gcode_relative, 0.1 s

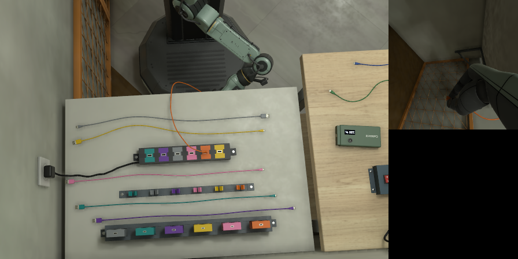R 348 33 638, -21 -67 -71, 90 -41 12, 0, tips 19 48 148, 22 66 150, 8 54 76, -14 52 68. Base. Camera 797 -62 2269, -20 2 -98, 6 100 0

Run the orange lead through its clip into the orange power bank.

G91 G1 X-5.0 Y25.5 Z7.3 A3.4 B-2.7 C1.6 S0.0
